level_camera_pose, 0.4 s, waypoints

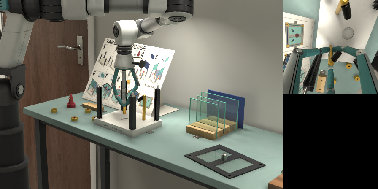R -61 568 1792, 0 100 -1, -88 0 -47, 6, tips 0 -9 197, 8 5 198, -8 5 198. Base. Camera 637, 0 28 96, 100 -1 0
R485642698500600499412500453006t500500500i500500500m500500500 B500500500

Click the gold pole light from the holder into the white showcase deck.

R485641698501600499412500453011t500497500i503502500m498501500
